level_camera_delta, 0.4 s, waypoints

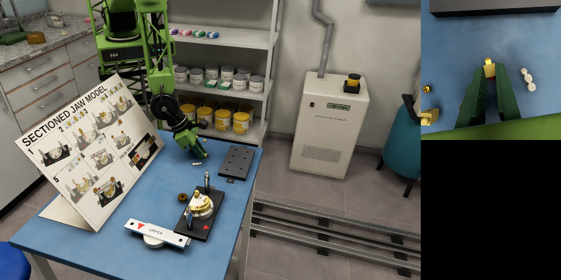R -25 651 832, 50 87 -3, -7 0 -100, 14. Base. Camera 1513, 0 57 82, 100 1 0

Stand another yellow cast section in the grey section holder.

R505462496497512512486
